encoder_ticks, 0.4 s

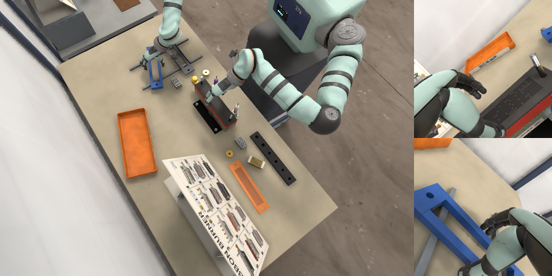R joints 101 51 -109 87 -137 64 -101, 629 -209 27, 0 0 -100, 93 -36 0, 66, tips 13 0 105, 18 78 105, 4 78 106. L joints 83 58 -65 121 82 -101 118, 512 114 137, 6 -7 -100, -100 -6 -5, 56, tips 13 -5 105, 18 -74 105, 3 -74 105. Torso joints 223. Base. Camera 782 453 940, -18 -26 -95, -85 52 2
3195,2627,808,3036,486,2776,897,66,13,0,105,18,78,105,4,78,106,2992,2711,1312,3426,2985,899,3386,56,13,-5,105,18,-74,105,3,-74,105,223,0,0,2048

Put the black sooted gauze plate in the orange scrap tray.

3241,2652,812,3058,524,2802,855,66,13,0,105,18,79,105,4,79,106,2992,2711,1312,3426,2985,899,3386,56,13,-5,105,18,-74,105,3,-74,105,223,0,0,2048
